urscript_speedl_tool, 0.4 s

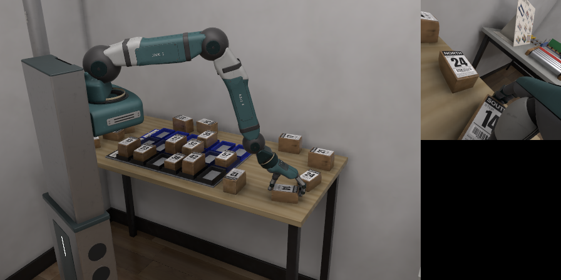R 246 812 1380, 3 98 22, 97 3 -25, 94, tips 14 -9 124, 21 100 125, 5 99 125. Base. Camera 851, -1 40 91, 100 3 0

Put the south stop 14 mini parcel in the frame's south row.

speedl(in_tool([0.054, -0.048, -0.143, 0.02, 0.01, -0.06]), a=5)
rq_move(50)
set_thumb([0.006, -0.002, -0.001])
set_index([0.000, 0.000, 0.000])
set_middle([0.000, 0.000, 0.000])
set_base([0.000, 0.000, 0.000])
